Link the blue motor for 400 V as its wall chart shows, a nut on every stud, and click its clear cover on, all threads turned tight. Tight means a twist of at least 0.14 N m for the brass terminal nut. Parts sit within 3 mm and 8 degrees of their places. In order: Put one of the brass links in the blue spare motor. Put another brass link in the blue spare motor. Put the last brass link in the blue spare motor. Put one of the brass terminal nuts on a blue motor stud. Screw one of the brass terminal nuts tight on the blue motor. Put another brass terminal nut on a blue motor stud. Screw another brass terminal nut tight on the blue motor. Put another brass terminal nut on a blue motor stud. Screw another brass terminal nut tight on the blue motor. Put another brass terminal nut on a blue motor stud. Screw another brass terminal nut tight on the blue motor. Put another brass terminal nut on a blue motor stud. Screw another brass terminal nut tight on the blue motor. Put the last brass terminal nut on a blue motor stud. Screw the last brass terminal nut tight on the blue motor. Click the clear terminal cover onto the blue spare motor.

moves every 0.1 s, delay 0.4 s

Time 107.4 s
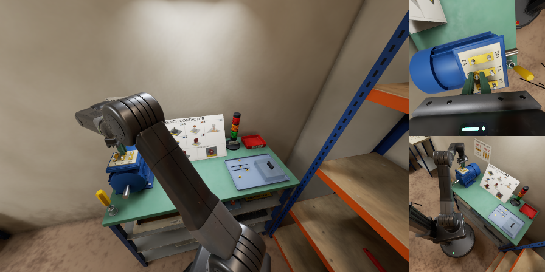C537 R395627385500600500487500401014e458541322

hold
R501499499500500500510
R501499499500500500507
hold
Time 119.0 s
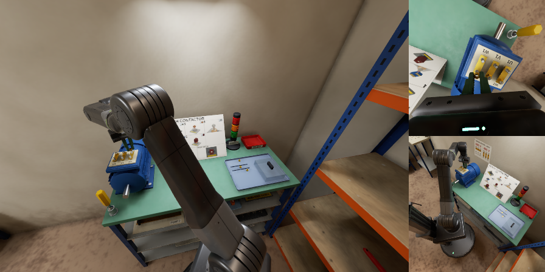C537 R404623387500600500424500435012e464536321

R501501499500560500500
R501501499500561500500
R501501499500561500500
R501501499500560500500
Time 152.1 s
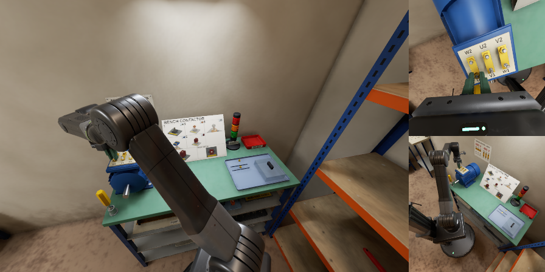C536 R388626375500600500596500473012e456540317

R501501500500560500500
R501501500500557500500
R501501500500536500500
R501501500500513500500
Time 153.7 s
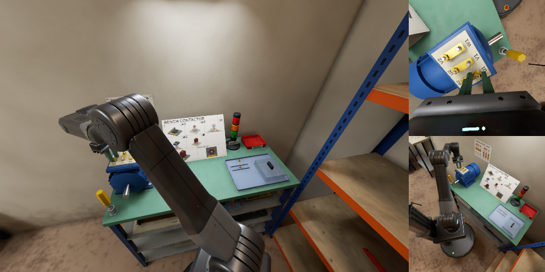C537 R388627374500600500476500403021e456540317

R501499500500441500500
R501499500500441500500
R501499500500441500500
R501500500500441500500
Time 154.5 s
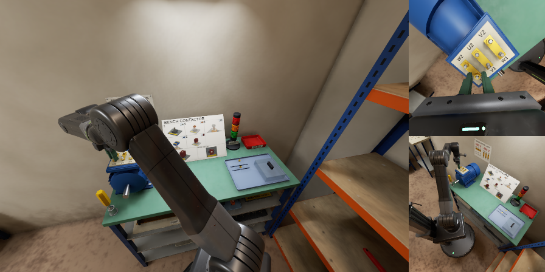C536 R388626375500600500593500463021e456540317

R501500500500441500500
R501500499500441500500
R501500499500441500500
R501499500500441500500
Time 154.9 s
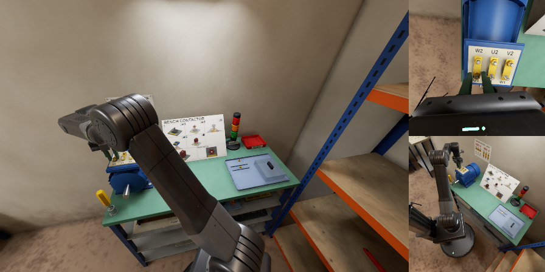C537 R388626375500600500582500557021e456540317

R501499500500442500500
R501499500500442500500
R501499499500441500500
R501500500500441500500
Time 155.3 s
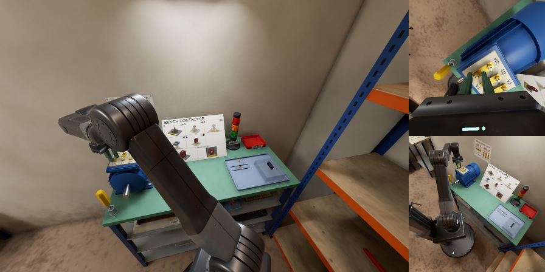C536 R388626374500600500509500600021e456540317

R501500500500441500500
R501499500500441500500
R501499499500441500500
R502499499500441500500
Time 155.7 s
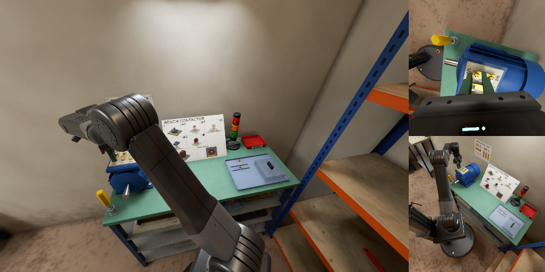C536 R388626374500600500430500571021e456540317

R502500500500454500485
R501499500500477500500
hold
hold
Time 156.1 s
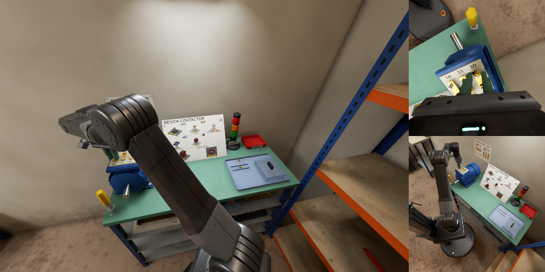C536 R388627374500600500400500492021e456540317

hold
hold
R501500500500513501500
R501500500500536501500
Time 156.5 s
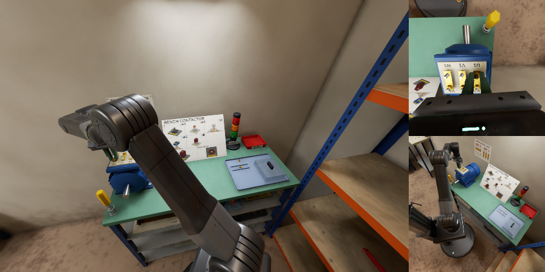C537 R388626374501600500404500472012e456540317

R501500500500553500500
R501500500500558500500
R501500500500559500500
R501500500500559500500
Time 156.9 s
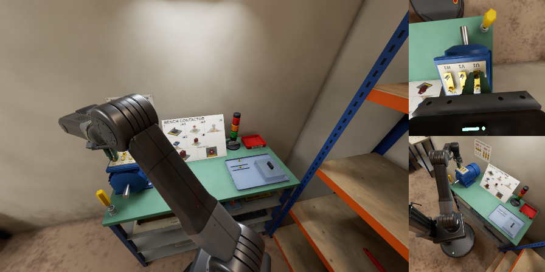C536 R388626375500600500401500486012e456540317

R501500500500559500500
R501499500500559500500
R501499500500559500500
R500499500500559500500
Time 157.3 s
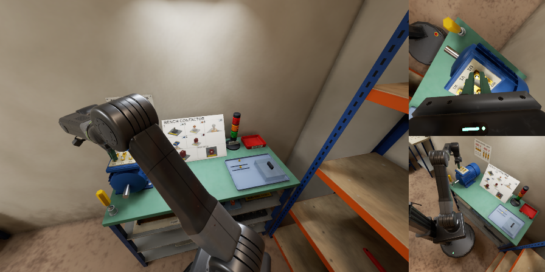C536 R388627375500600500432500573012e456540317

R500499500500559500500
R500499500500559500500
R501499500500559500500
R501499500500559500500
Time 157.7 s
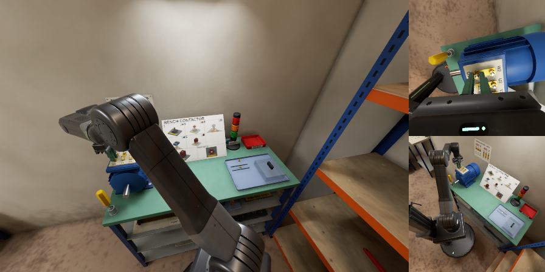C536 R388627375500600500513500599012e456540317

R501499500500559500500
R501499500500559500500
R501499500500559500500
R501499500500559500500
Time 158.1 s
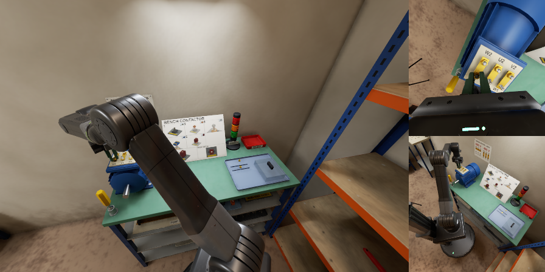C536 R388627374500600500584500554012e456540317

R501499500500559500500
R501499500500559500500
R501499500500558500500
R501499500500558500500
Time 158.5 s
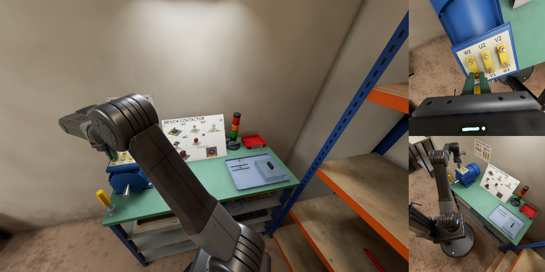C536 R388627374500600500595500470012e456540317

R501499500500559500500
R501499500500559500500
R501499500500546500510
R501499500500523500509
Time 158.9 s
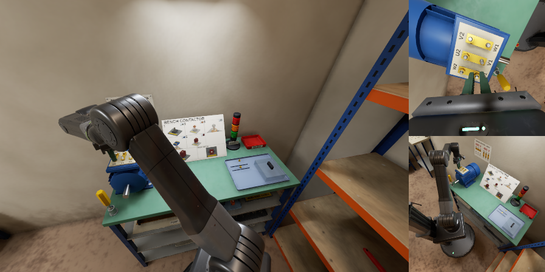C536 R388627374500600500549500413012e456540317

hold
hold
hold
hold
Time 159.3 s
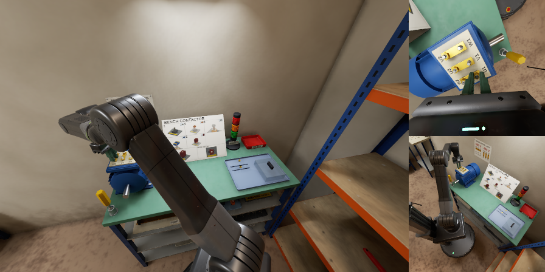C536 R388627374500600500478500402012e456540317

R501500499500487500500
R501500499500464500500
R501499500500447500500
R501499500500442500500
R502499500500441500500
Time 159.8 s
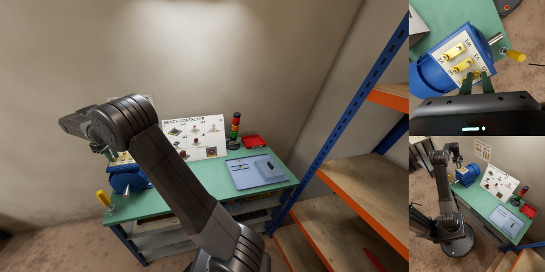C536 R388627375500600500476500403021e456540317

R501499499500441500500
R501499500500441500500
R501500500500441500500
R501500500500441500500
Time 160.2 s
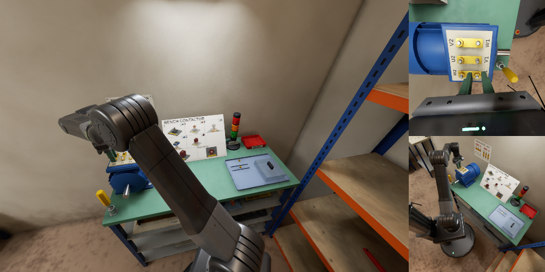C536 R388627375500600500542500409021e456540317

R501499499500441500500
R501499499500441500500
R501499500500441500500
R501500500500442500500
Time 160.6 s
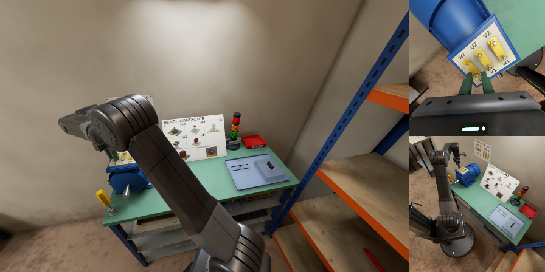C537 R388627375500600500599500485021e456540317

R501500500500442500500
R501499500500441500500
R501499500500441500500
R501499499500441500500
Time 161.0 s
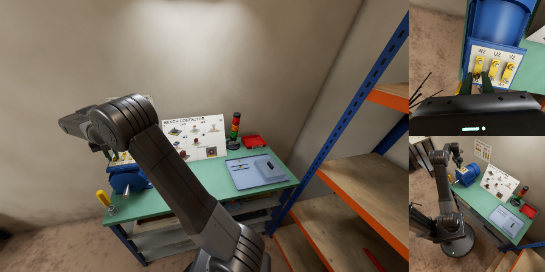C536 R388627375500600500575500566021e456540317

R501500499500441500500
R501499500500441500500
R501499500500441500500
R502499500500441500500
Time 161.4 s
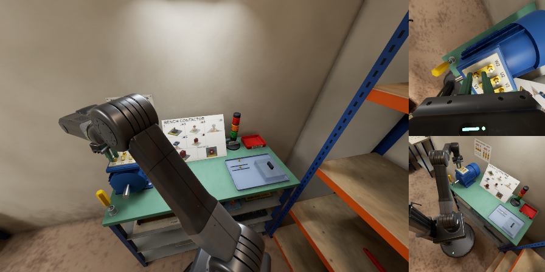C537 R388627375500600500498500600021e456540317

R502500499500441500500
R501499500500441500500
R500499500500441501500
R501500500500455501485
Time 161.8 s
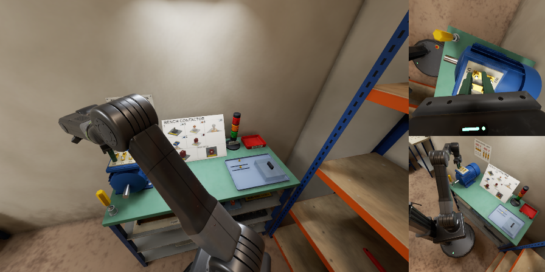C537 R388627375500600500422500563021e456540317

R502499499500478500500
hold
hold
R501500500
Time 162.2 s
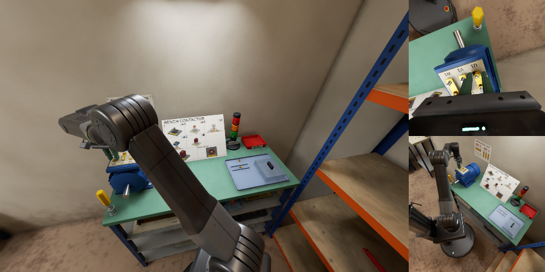C537 R388627375500600500402500483021e456540317

hold
hold
hold
R501500500500524500500
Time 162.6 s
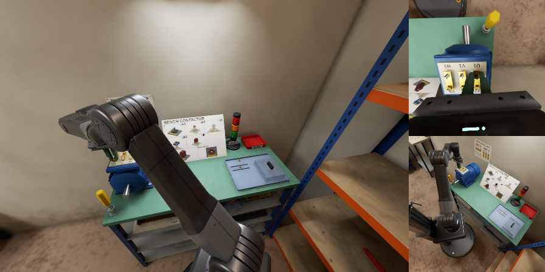C536 R388627374500600500404500472012e456540317

R501500500501548500500
R501500500501558500500
R501500500500558500500
R501500500500559500500
R501500500500559500500
R501500500500559500500
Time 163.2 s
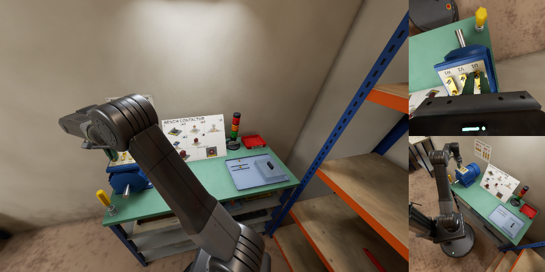C536 R388627374500600500401500517012e456540317

R501500500500559500500
R501500500500559500500
R501500500500559500500
R501500500500559500500
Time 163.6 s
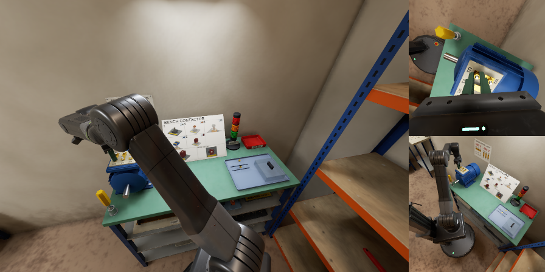C536 R388627374500600500450500586012e456540317

R501500500500559500500
R501500500500559500500
R501500500500559500500
R501500500500558500500
